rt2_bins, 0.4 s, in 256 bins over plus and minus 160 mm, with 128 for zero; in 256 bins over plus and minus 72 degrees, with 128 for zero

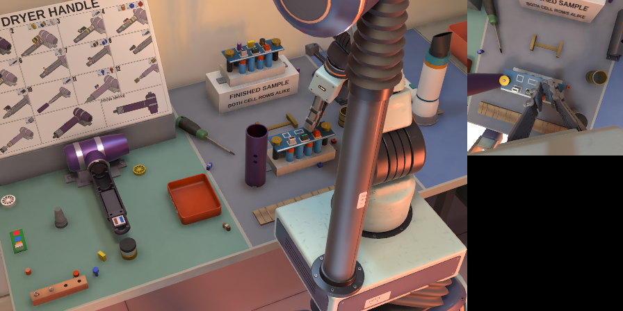R 408 -90 101, 23 12 -97, 50 -86 1, 13. Base. Camera -633 562 1125, 67 -29 -68, -39 -92 0

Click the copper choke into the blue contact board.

0 128 128 128 129 129 128 203 128 128 128
